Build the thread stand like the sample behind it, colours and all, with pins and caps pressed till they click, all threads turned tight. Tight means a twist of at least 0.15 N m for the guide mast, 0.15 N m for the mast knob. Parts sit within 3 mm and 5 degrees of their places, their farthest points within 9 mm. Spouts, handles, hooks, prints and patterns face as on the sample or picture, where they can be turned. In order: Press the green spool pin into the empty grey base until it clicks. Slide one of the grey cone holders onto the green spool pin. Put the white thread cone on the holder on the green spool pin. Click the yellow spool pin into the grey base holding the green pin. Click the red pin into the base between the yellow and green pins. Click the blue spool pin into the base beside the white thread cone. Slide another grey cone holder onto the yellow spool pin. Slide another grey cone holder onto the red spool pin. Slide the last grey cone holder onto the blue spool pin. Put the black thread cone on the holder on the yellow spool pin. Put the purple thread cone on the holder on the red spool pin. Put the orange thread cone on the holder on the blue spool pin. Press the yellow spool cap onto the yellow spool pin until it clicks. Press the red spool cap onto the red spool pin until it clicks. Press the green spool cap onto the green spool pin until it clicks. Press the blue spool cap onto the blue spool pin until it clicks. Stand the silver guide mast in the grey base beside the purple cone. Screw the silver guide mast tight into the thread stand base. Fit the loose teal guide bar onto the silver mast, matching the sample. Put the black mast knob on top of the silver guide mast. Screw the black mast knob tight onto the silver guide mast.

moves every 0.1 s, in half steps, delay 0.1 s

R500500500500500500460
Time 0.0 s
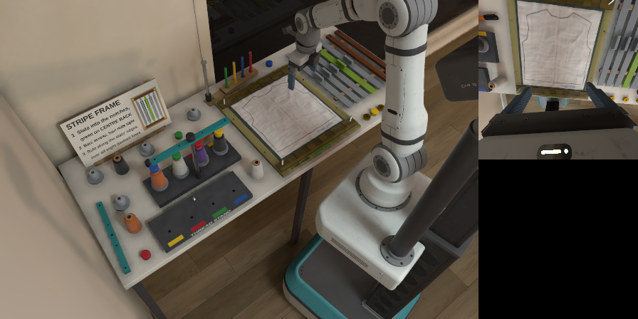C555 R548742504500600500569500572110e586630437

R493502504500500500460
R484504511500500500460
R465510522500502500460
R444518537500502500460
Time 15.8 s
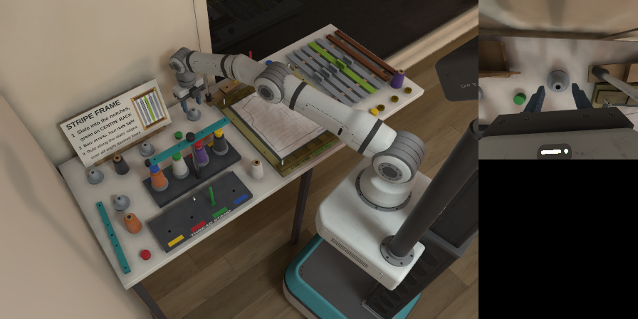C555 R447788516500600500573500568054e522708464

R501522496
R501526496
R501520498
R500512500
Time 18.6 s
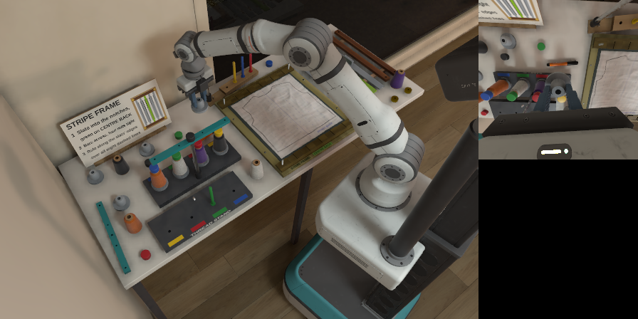C555 R462743480499600501573500568029e542651438

R537436423
R535446417
R536456413
R532474408
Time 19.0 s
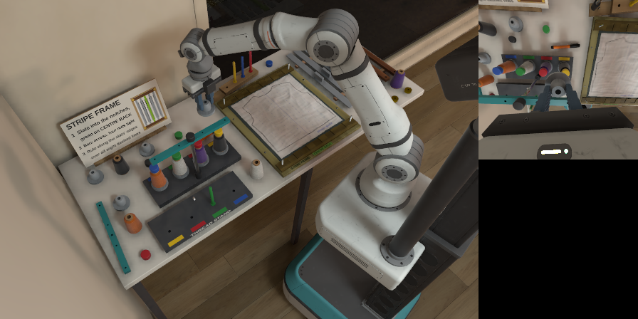C555 R470730462500600501573500568029e553640427

R527492403
R520514401
R512532403
R504548410
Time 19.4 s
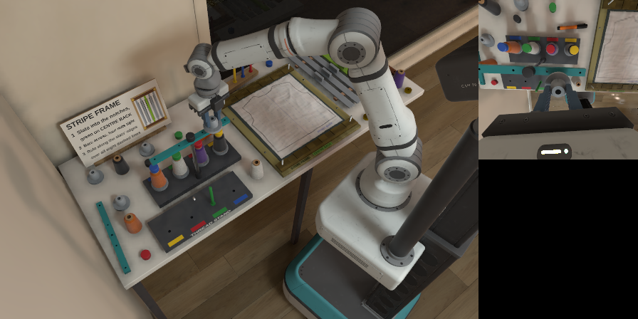C555 R475730441500600501573500568029e559635418

R495558416
R489568424
R485574432
R483572440
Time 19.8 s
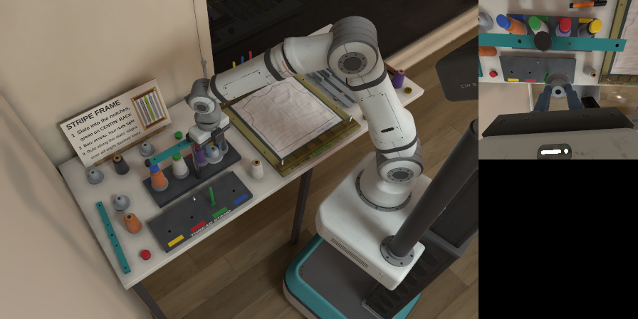C555 R474742425500600501573500568029e555637414

R485564452
R488550466
R492536477
R495526489
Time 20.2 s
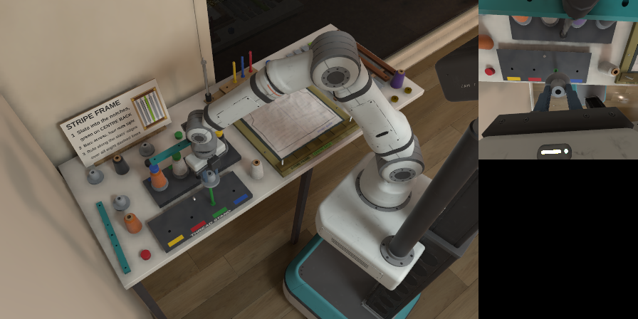C555 R471757414500600500573500568029e545643410

R499518498
R501508502
hold
R500500500
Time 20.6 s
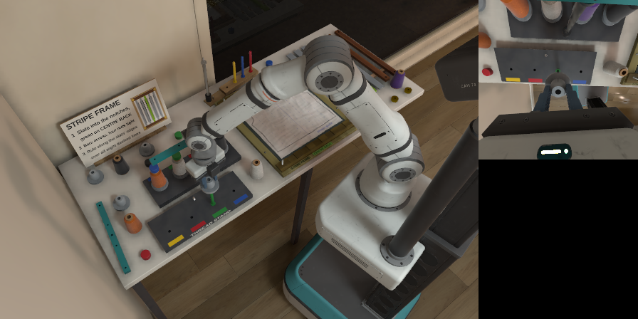C555 R470760413500600500573500568029e544644410

hold
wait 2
R500504500
R499510498
R499512498
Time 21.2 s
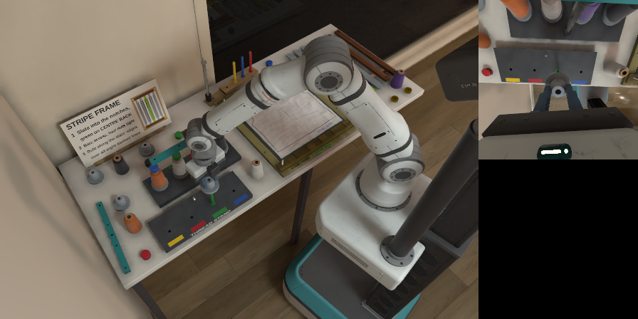C555 R470761413500600500573500568029e543644410

R500512500
R502518499
R502530499
R500548500
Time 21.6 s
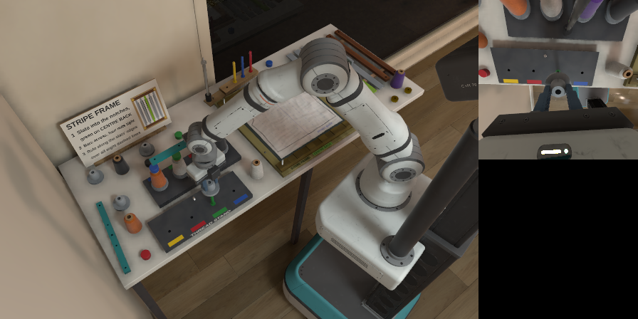C555 R471765413500600500573500568029e542645410

R500562500
R500570500
R500568500
R500556500
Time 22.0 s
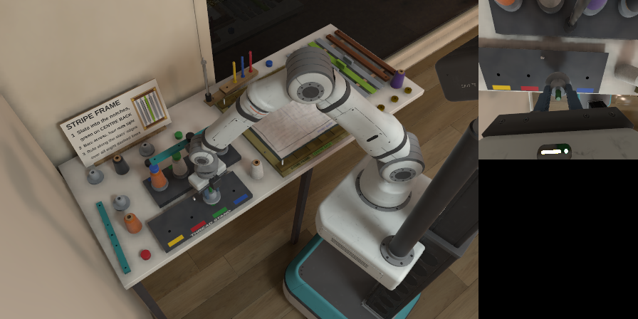C555 R470780413500600500573500568029e533653410

R500542500
R502528499
R502518499
R500508500
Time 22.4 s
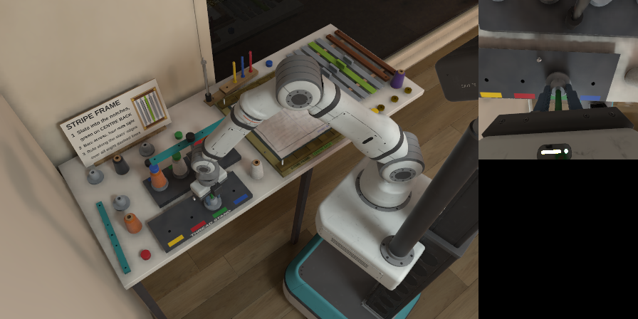C555 R470787412500600500573500568029e529657410

hold
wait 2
R500498500500500500510
R500500500500500500506
hold
